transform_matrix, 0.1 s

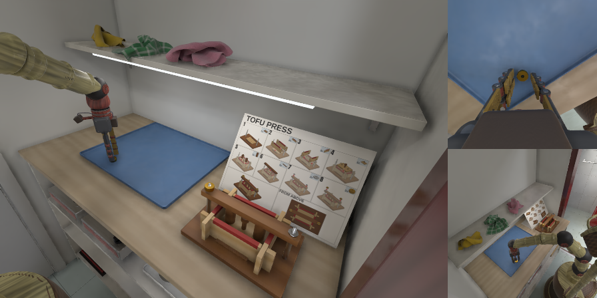R 501 353 39, 0 0 -100, -44 -90 0, 40. Base. Camera 263 -484 554, 64 56 -52, 69 -72 6
matrix: 0.897 -0.442 -0.004 0.501 -0.442 -0.897 0.001 0.353 -0.004 0.001 -1.000 0.039; gripper: 0.040
base: 0.000 0.000 0.000

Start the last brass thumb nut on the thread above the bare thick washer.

matrix: 0.897 -0.442 -0.003 0.502 -0.442 -0.897 0.001 0.352 -0.004 0.000 -1.000 0.026
